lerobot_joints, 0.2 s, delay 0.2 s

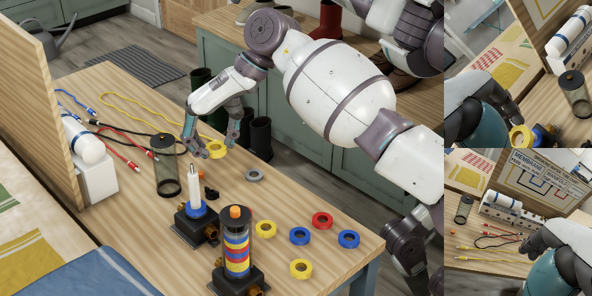R joints 148 86 -58 131 -83 109 -127, 450 -401 343, 0 0 -100, 99 -16 0, 119, tips 21 -14 152, 30 130 154, 6 130 155. L joints 130 26 -73 103 65 -92 63, 760 -55 206, 0 0 -100, -99 17 0, 35, tips 21 -29 153, 30 -84 155, 5 -84 154. Torso joints 311. Camera 1127 786 859, -34 -74 -59, -89 45 -5
{"right_j1.pos": 147.8, "right_j2.pos": 85.8, "right_j3.pos": -58.1, "right_j4.pos": 131.0, "right_j5.pos": -82.8, "right_j6.pos": 108.5, "right_j7.pos": -127.4, "right_grip.pos": 100, "right_thumb_x.pos": 21.3, "right_thumb_y.pos": -13.6, "right_thumb_z.pos": 151.9, "right_index_x.pos": 29.9, "right_index_y.pos": 129.6, "right_index_z.pos": 153.6, "right_middle_x.pos": 5.7, "right_middle_y.pos": 130.3, "right_middle_z.pos": 154.5, "left_j1.pos": 130.2, "left_j2.pos": 25.9, "left_j3.pos": -73.2, "left_j4.pos": 102.9, "left_j5.pos": 65.0, "left_j6.pos": -92.2, "left_j7.pos": 63.0, "left_grip.pos": 29, "left_thumb_x.pos": 21.3, "left_thumb_y.pos": -28.6, "left_thumb_z.pos": 152.9, "left_index_x.pos": 29.5, "left_index_y.pos": -84.4, "left_index_z.pos": 154.7, "left_middle_x.pos": 5.4, "left_middle_y.pos": -83.7, "left_middle_z.pos": 154.2, "t1.pos": 311.0}

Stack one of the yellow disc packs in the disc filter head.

{"right_j1.pos": 148.6, "right_j2.pos": 86.2, "right_j3.pos": -59.6, "right_j4.pos": 131.3, "right_j5.pos": -82.9, "right_j6.pos": 107.9, "right_j7.pos": -127.4, "right_grip.pos": 100, "right_thumb_x.pos": 21.2, "right_thumb_y.pos": -13.5, "right_thumb_z.pos": 151.9, "right_index_x.pos": 30.0, "right_index_y.pos": 129.5, "right_index_z.pos": 153.6, "right_middle_x.pos": 5.7, "right_middle_y.pos": 130.2, "right_middle_z.pos": 154.5, "left_j1.pos": 131.4, "left_j2.pos": 23.4, "left_j3.pos": -72.4, "left_j4.pos": 93.0, "left_j5.pos": 65.1, "left_j6.pos": -90.1, "left_j7.pos": 56.1, "left_grip.pos": 17, "left_thumb_x.pos": 22.1, "left_thumb_y.pos": -37.0, "left_thumb_z.pos": 151.4, "left_index_x.pos": 29.7, "left_index_y.pos": -78.2, "left_index_z.pos": 153.2, "left_middle_x.pos": 5.7, "left_middle_y.pos": -81.4, "left_middle_z.pos": 153.4, "t1.pos": 316.0}
